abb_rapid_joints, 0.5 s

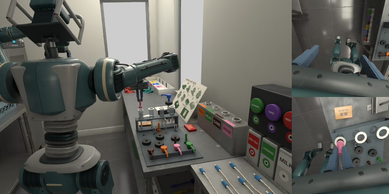R joints 103 54 -109 99 96 -80 29, 474 -278 233, 0 0 -100, 26 -97 0, 11. L joints 142 41 -102 112 134 -97 70, 322 144 487, 0 0 -100, 0 -100 0, 110. Torso joints 477. Base. Camera -707 -430 595, 96 9 -28, 8 -100 -5
T_ROB_R: MoveAbsJ [102.8,53.8,-108.9,99.2,95.8,-80.4,28.6], vmax, fine, tool0;
T_ROB_R: g_MoveTo 10.6;
T_ROB_L: MoveAbsJ [141.8,40.8,-101.9,111.9,134.3,-97.3,69.8], vmax, fine, tool0;
T_ROB_L: g_MoveTo 110.0;
Set_torso [476.6];
Set_base [0.0,0.0,0.0];

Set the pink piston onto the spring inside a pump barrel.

T_ROB_R: MoveAbsJ [103.0,53.3,-111.4,99.1,95.7,-78.1,28.6], vmax, fine, tool0;
T_ROB_R: g_MoveTo 8.5;
T_ROB_L: MoveAbsJ [141.8,40.7,-101.9,111.7,134.3,-97.4,69.8], vmax, fine, tool0;
Set_base [-0.2,-0.1,0.0];
